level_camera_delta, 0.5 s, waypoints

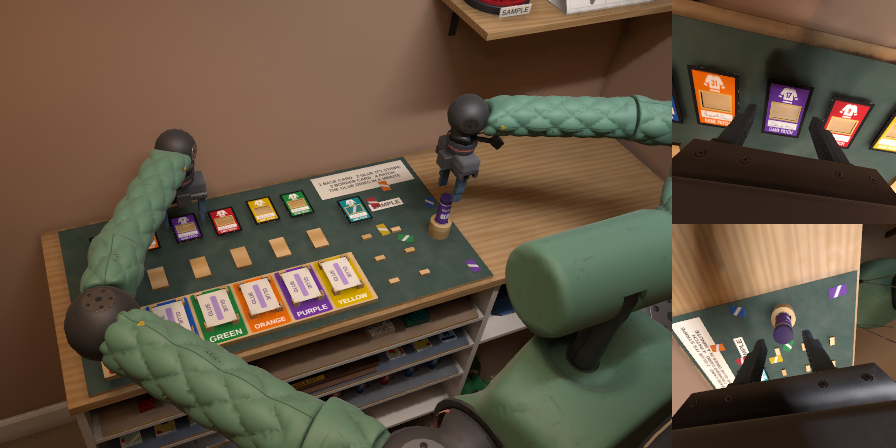R 338 1009 1181, 0 100 0, 39 0 -92, 50. L -282 1117 1146, 0 100 0, 93 0 35, 74. Base. Camera 1163, 5 69 72, 100 -7 0

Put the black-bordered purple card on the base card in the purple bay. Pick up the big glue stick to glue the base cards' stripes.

R499541500 L501505499500498500500 B500500500
